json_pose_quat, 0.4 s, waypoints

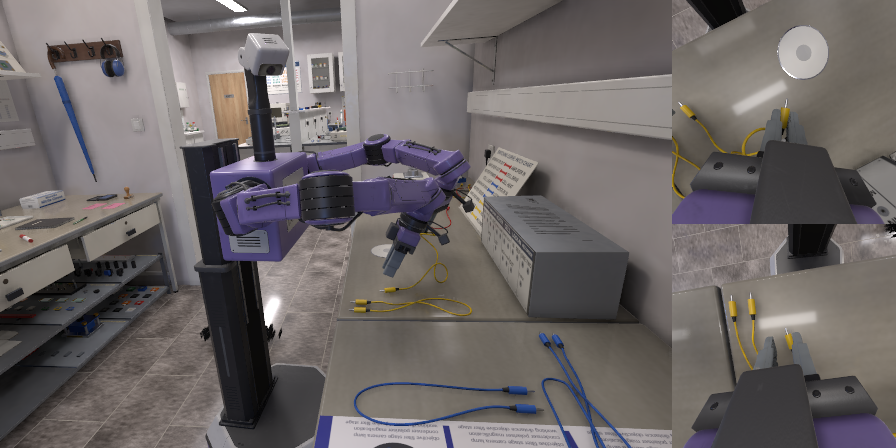R 404 -129 72, -42 -5 -90, -12 99 0, 25. L 492 58 118, -35 23 -91, 55 83 0, 11. Base. Camera 451 -1011 486, -19 93 -31, 98 18 -6
{"right": {"position": [0.404, -0.129, 0.072], "rotation": [0.218, 0.057, -0.974, 0.013], "gripper": 0.025}, "left": {"position": [0.492, 0.058, 0.118], "rotation": [0.206, -0.281, -0.935, -0.063], "gripper": 0.011}, "base": [0.000, 0.000, 0.000]}

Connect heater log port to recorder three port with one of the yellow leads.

{"right": {"position": [0.409, -0.121, 0.017], "rotation": [0.211, 0.139, -0.967, 0.032]}, "left": {"gripper": 0.000}}
